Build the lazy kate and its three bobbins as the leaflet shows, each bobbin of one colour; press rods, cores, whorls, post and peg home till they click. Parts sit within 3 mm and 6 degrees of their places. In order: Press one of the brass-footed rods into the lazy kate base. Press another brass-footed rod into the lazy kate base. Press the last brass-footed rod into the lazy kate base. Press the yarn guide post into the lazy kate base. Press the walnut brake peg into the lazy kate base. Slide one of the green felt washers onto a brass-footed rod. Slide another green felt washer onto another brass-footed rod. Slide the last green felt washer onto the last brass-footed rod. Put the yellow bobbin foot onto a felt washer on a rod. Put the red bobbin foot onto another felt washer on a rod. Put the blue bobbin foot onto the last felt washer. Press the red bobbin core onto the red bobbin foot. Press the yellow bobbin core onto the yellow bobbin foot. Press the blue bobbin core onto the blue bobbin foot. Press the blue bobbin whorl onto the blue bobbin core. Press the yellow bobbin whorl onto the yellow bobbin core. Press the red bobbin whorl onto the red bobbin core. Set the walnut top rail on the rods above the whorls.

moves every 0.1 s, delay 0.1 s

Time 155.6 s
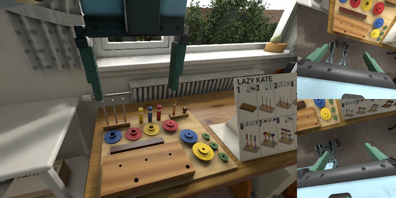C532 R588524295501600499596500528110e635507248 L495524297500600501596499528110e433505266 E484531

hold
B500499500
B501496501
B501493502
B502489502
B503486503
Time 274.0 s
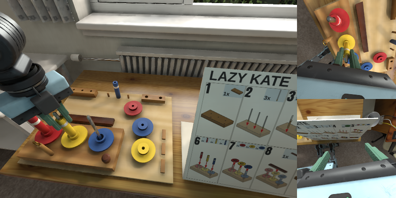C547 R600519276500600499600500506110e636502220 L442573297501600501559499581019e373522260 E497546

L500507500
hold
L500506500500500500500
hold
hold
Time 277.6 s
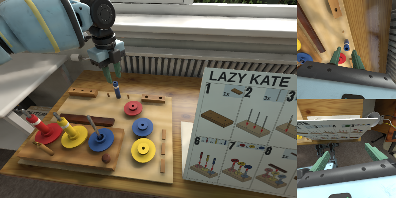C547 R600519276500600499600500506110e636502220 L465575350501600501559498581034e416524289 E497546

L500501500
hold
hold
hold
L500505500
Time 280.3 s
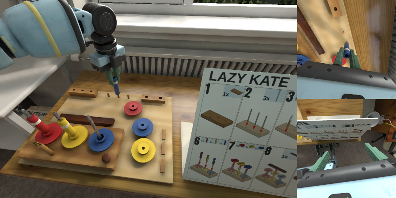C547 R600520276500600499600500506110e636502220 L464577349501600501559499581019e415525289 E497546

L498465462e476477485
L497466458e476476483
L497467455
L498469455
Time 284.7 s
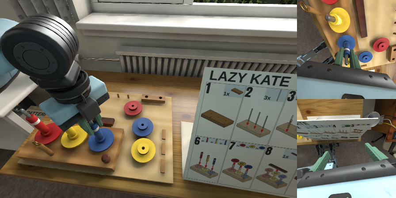C547 R600519276500600499600500506110e636502220 L463574295501600501559499581019e388517273 E497546

hold
hold
hold
L501495500
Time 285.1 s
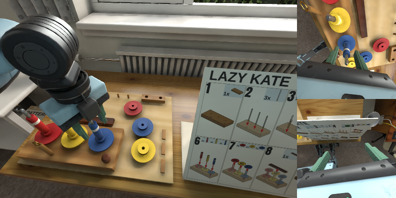C547 R600519276500600499600500506110e636502220 L463574295501600500558499581048e388517273 E497546

L503485499
L514483499
L532488499e529485513
L544501504
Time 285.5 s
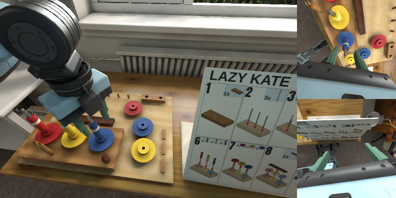C547 R600519276500600499600500506110e636502220 L467569294501600500558499581048e391515274 E497546

L545515511
L540527518
L534533524
L527534526
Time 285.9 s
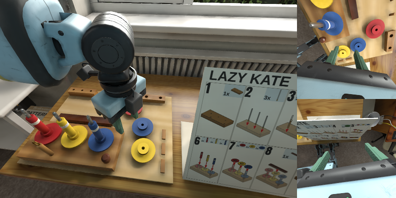C547 R600519276500600499600500506110e636502220 L486576300500600500558500581048e408515284 E497546

L519532524
L511525518e513511506
L504515510e507506503
L501507504
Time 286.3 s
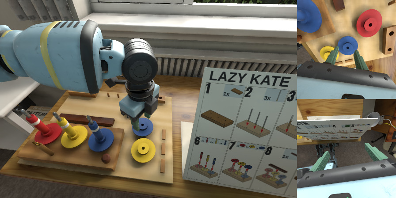C547 R600519276500600499600500506110e636502220 L493589309500600500558500581048e419523289 E497546

hold
hold
hold
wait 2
L500506500
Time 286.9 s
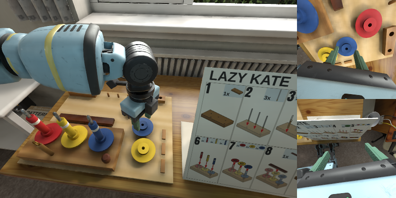C547 R600519276500600499600500506110e636502220 L493590310501600500558499581048e419524289 E497546

L500512500500501500500
L499514500
L500511500
L500506500
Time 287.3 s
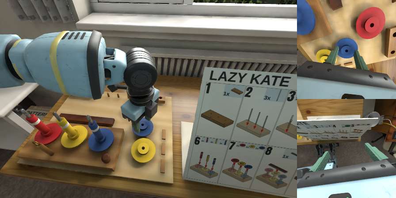C547 R600519276500600499600500506110e636502220 L493594310500600500559499581048e419526290 E497546

hold
hold
L500500500500500500473
hold
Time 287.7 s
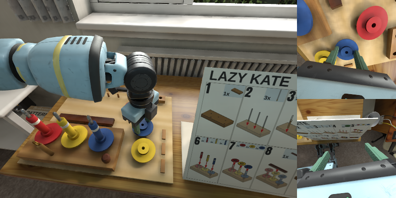C547 R600519276500600499600500506110e636502220 L493595310501600501559499581048e419527290 E497546

hold
hold
L500499499
L499490499
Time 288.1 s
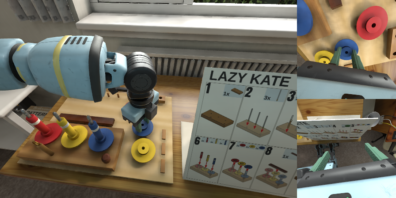C547 R600519276500600499600500506110e636502220 L493595310501600501559499581032e419527290 E497546

L496478499
L490465496e487478492
L483456492
L478451489
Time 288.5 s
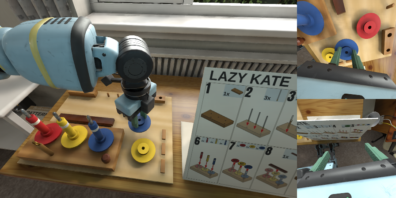C547 R600519276500600499600500506110e636502220 L490584308501600501559499581032e416522288 E497546

L475453487500500500500
L472454487
L470455486e474479480
L469458485e473481478
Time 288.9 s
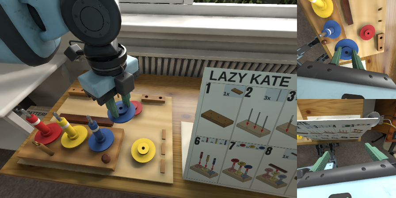C547 R600519276500600499600500506110e636502220 L479563303501600502559498581032e405512281 E497546

L468463484
L469479485
L473497487
L484506493
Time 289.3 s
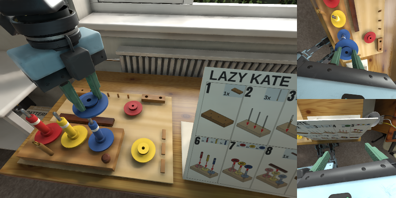C547 R600519276500600499600500506110e636502220 L465551296501600502559498581032e393506272 E497546

L494508498
L500505500
hold
L500500500
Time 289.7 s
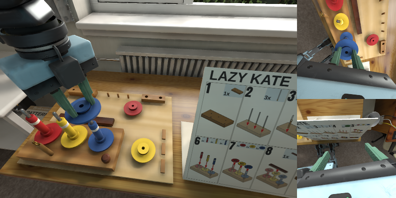C547 R600519276500600499600500506110e636502220 L463553295501600501559499581032e389508270 E497546

hold
hold
L500504500
L501507500
L500509500499499500500
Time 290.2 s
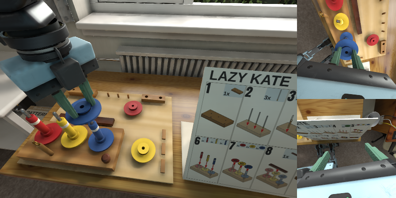C547 R600519276500600499600500506110e636502220 L463554295501600501559499581032e389508270 E497546

L500510500
L500514500500500500500
L500518500
L500516500e498504501
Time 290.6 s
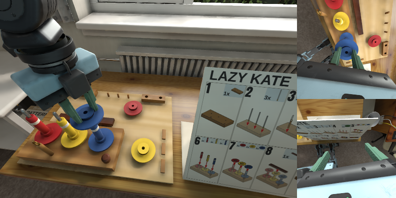C547 R600519276500600499600500506110e636502220 L463560295501600500558499581032e389511271 E497546

L500511500
L500509500
L500510500
L500509500
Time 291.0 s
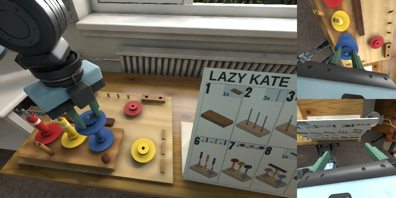C547 R600519276500600499600500506110e636502220 L463565295501600500558499581032e388513272 E497546

L500507500
L500506500
hold
hold
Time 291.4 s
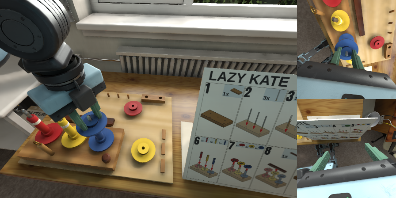C547 R600519276500600499600500506110e636502220 L463567295501600501558499581032e388514272 E497546

hold
L500503500
L500500500
hold
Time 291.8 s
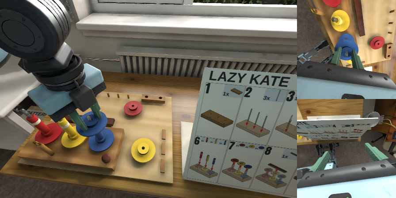C547 R600519276500600499600500506110e636502220 L463567295501600501558499581032e388514272 E497546

hold
hold
L500500500500500500517
hold
hold
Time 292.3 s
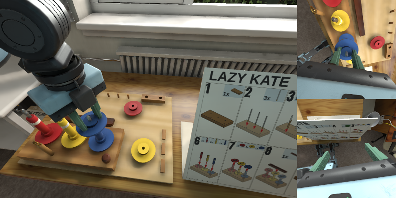C547 R600519276500600499600500506110e636502220 L463567295501600500558499581041e388514272 E497546

hold
L500495500
L501487500
L510483498
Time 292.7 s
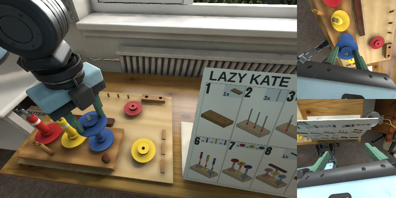C547 R600519276500600499600500506110e636502220 L463565295501600500558499581048e388514272 E497546

L525485495
L537496494e530488514
L541513493e534494517
L539525494
